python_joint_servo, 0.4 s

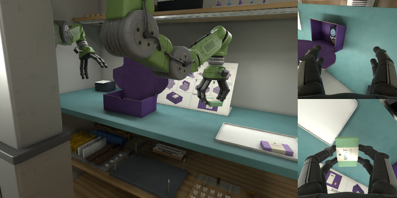R joints 16 -4 60 58 60 -149 -82, 508 -321 122, 0 -1 -100, -60 80 -1, 49, tips 19 -32 146, 18 32 146, -18 32 146, -18 -32 146. L joints 33 9 78 14 96 -158 -35, 504 346 190, -1 -50 -87, -17 86 -49, 126, tips 18 74 147, 18 -73 146, -18 -74 146, -18 74 146. Torso joints 793. Base. Camera -310 -454 320, 85 46 -25, 48 -88 3
right.servo_j([0.279, -0.069, 1.041, 1.009, 1.054, -2.596, -1.438])
right.gripper.move(0.049)
right.move_thumb(0.019, -0.032, 0.146)
right.move_index(0.018, 0.032, 0.146)
right.move_middle(-0.018, 0.032, 0.146)
right.move_ring(-0.018, -0.032, 0.146)
left.servo_j([0.574, 0.164, 1.365, 0.247, 1.682, -2.756, -0.619])
left.gripper.move(0.126)
left.move_thumb(0.018, 0.074, 0.147)
left.move_index(0.018, -0.073, 0.146)
left.move_middle(-0.018, -0.074, 0.146)
left.move_ring(-0.018, 0.074, 0.146)
torso.move(0.793)
base.move(0.000, 0.000, 0.000)

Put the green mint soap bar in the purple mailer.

right.servo_j([-0.012, -0.176, 1.228, 0.901, 1.011, -2.539, -0.852])
right.gripper.move(0.034)
right.move_thumb(0.019, -0.014, 0.142)
right.move_index(0.018, 0.007, 0.139)
right.move_middle(-0.018, 0.007, 0.139)
right.move_ring(-0.018, -0.007, 0.139)
left.servo_j([0.574, 0.166, 1.366, 0.245, 1.683, -2.756, -0.619])
left.move_index(0.018, -0.073, 0.147)
left.move_middle(-0.018, -0.073, 0.147)
